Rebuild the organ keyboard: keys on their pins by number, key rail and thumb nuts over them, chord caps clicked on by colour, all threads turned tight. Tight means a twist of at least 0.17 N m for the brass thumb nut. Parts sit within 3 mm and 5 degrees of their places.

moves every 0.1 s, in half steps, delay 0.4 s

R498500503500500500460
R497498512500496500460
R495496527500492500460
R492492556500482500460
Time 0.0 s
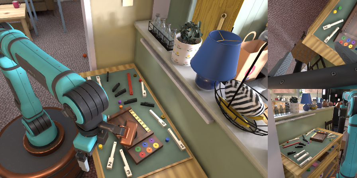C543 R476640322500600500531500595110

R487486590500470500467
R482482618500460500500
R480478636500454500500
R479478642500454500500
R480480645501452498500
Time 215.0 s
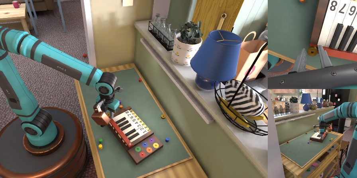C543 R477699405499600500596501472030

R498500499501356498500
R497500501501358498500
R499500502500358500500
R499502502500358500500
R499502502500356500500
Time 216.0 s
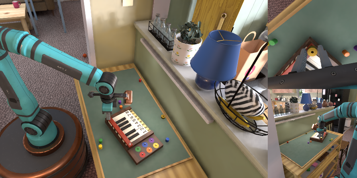C543 R477699405500600500477500597030

R499502502502358501500
R497500501502358501500
R497500501500358500500
R498500499500356500500
R500502500500356500500
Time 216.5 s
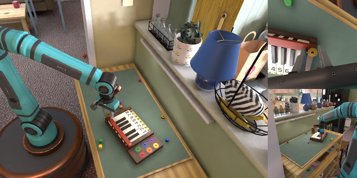C543 R477699405500600500404500529030

R500502500499356502500
R499502502500364500500
R497500501500402500500
R497500501500448500500
hold
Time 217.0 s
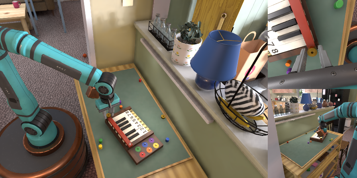C543 R477699405500600500427500432030

R499502502498498499496
hold
R499502502500500500496
hold
R498500499500500500496
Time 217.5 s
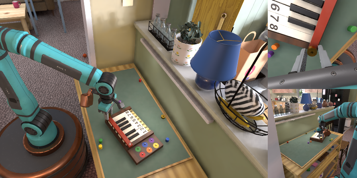C543 R477699405500600500462500407026

hold
R498500499500508500500
R499500502500546500500
R499500502500592500500
R499500502500628500500
R498500499500640500500
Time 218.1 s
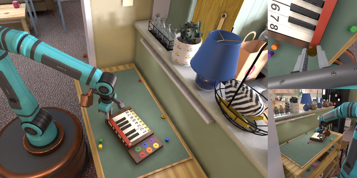C543 R477699405500600500462500407024

R498500499500642500500
R500500500500642500500
R499500502500644500500
R499500502500644500500
R499500502500644500500
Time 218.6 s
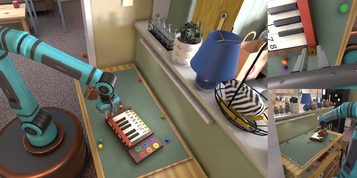C543 R477699405500600500411500455024

R500500500500644500500
R500500500500644500500
R500500500500644500500
R500500500498642499500
R500500500498642499500
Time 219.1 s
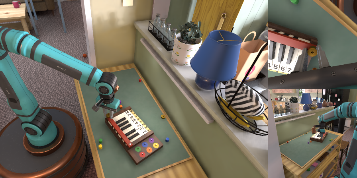C543 R477699405500600500416500555024

R500500500498642499500
R500500500498644499500
R500500500498644499500
R500500500498644499500
R500500500498644499500
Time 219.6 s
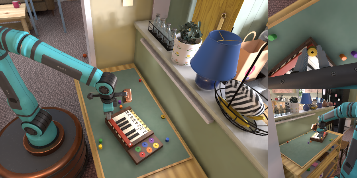C543 R477699405499600500505500600024

R500500500498644499500
R500500500499642502500
R500500500499642502500
R498500499499642502500
R498500499500644500500
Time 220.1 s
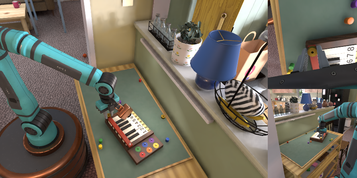C543 R477699405500600501589500546024

R498500499500644500500
R498500499499644502500
R498500499499644502500
R498500499499636502500
R498500499500596500500
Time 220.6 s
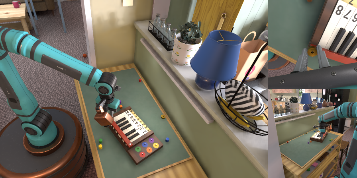C543 R477699405500600501584500446024

R498500499500552500500
hold
hold
hold
R498500499500498500510
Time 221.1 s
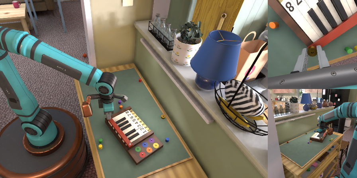C543 R477699405500600500509500400024

R498500499500498500507
hold
R499500502
R499500502500492500500
R499500502500454500500
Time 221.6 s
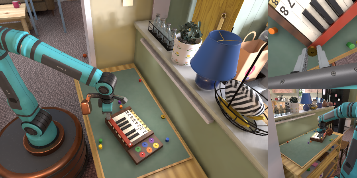C543 R477699405500600500505500400034

R499502502500408500500
R497502501500372500500
R497502501500360500500
R497500501498358499500
R499500502498358499500
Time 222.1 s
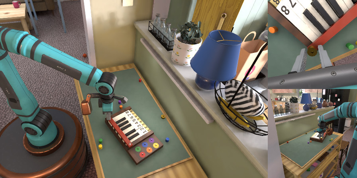C543 R477699405500600500518500402031

R499500502501356498500
R499502502500356500500
R498502499500356500500
R498502499500356500500
R498500499501356498500
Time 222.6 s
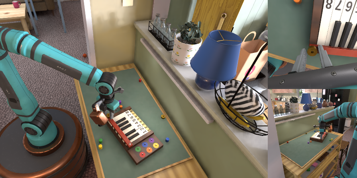C543 R477699405500600500593500462031

R499500502501358498500
R499500502501358498500
R497502501500358500500
R497502501500356500500
R497502501500356500500
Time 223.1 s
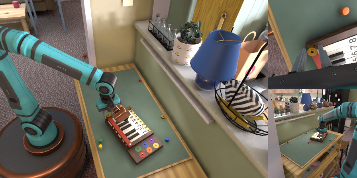C543 R477699405499600500579500562031

R499500502500356500500
R500500500500356500500
R500500500500358500500
R498502499502358501500
R497502501502358501500
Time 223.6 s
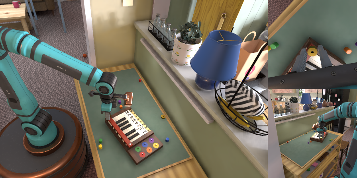C543 R477699405500600500487500599031

R497502501502356501500
R499500502500356500500
R500500500500356500500
R500502500500358500500
R500502500500358500500
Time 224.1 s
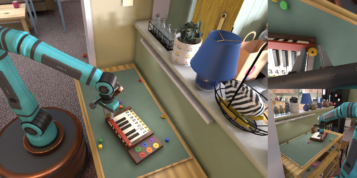C543 R477699405500600500408500539031

R497502501500356500500
R497500501500364500500
R497500501500402500500
hold
hold
